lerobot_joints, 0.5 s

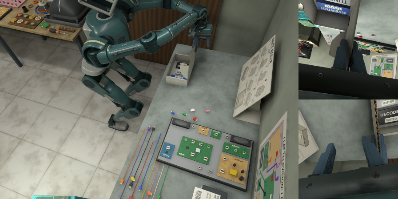R joints 107 -5 -92 42 95 -94 -37, 597 17 966, 20 -3 -98, -97 11 -20, 50. L joints 82 34 -77 72 125 -70 -65, 549 60 878, -8 -77 -64, 99 -12 1, 7. Torso joints 245. Base. Camera 606 -1031 1876, -20 55 -81, 97 24 -7
{"right_j1.pos": 107.4, "right_j2.pos": -4.8, "right_j3.pos": -92.4, "right_j4.pos": 42.0, "right_j5.pos": 95.1, "right_j6.pos": -93.6, "right_j7.pos": -36.7, "right_grip.pos": 45, "left_j1.pos": 81.7, "left_j2.pos": 33.6, "left_j3.pos": -77.4, "left_j4.pos": 72.2, "left_j5.pos": 125.3, "left_j6.pos": -70.4, "left_j7.pos": -65.3, "left_grip.pos": 7, "t1.pos": 244.9, "forward.pos": 0.0, "left.pos": 0.0, "turn_left.pos": 0.0}

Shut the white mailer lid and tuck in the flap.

{"right_j1.pos": 107.7, "right_j2.pos": 1.8, "right_j3.pos": -91.2, "right_j4.pos": 60.6, "right_j5.pos": 94.7, "right_j6.pos": -93.6, "right_j7.pos": -24.7, "right_grip.pos": 45, "left_j1.pos": 81.6, "left_j2.pos": 33.6, "left_j3.pos": -77.3, "left_j4.pos": 72.0, "left_j5.pos": 125.3, "left_j6.pos": -70.5, "left_j7.pos": -65.4, "left_grip.pos": 5, "t1.pos": 244.9, "forward.pos": 0.0, "left.pos": 0.0, "turn_left.pos": 0.0}
